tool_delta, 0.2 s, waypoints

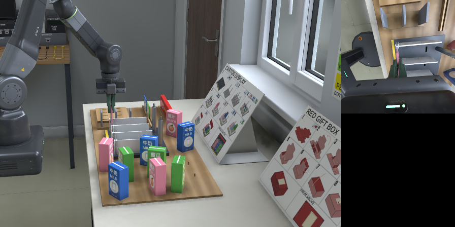R -217 642 1746, 0 100 0, 98 0 19, 3. Base. Camera 1575, 1 35 94, 100 -2 0

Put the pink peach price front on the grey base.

R500499505500500500497 B500500500
